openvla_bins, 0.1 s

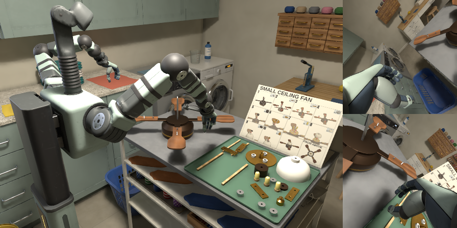R 171 70 1236, -4 92 39, 54 -31 78, 29, tips 13 18 105, 20 60 105, 6 61 105, -8 34 55. L -330 -200 1472, 2 91 42, -60 35 -72, 48, tips 13 -9 104, 17 -70 106, 4 -70 105, -10 -71 103. Base. Camera 712, -1 -91 -42

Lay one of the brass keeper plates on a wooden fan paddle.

147 131 125 129 135 128 93 128 128 128 128 128 128 128 128 128 128 128 128 128 128 128 128 128 128 152 128 128 128 128 128 128 128 128 128 128 128 128 128 128 128
